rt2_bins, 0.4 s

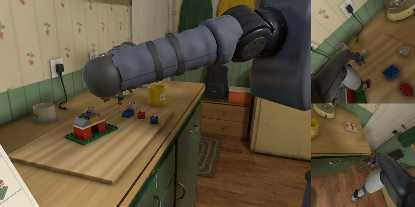R 464 -208 252, 0 0 -100, 100 0 0, 96, tips 15 -12 123, 21 106 124, 4 106 125, -13 107 122, -28 104 102. L 520 390 99, 7 -8 -99, -88 -46 -3, 49, tips 15 -17 124, 24 -81 126, 6 -81 125, -10 -40 65, -21 -39 59. Base. Camera -374 703 390, 83 -46 -31, -49 -87 0

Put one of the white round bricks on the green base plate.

0 128 128 128 128 128 128 0 128 128 128 128 128 128 128 128 128 128 128 128 128 128 128 168 79 116 137 136 135 105 127 132 128 128 127 128 128 126 128 128 128 128 128 128 128 128 128 128
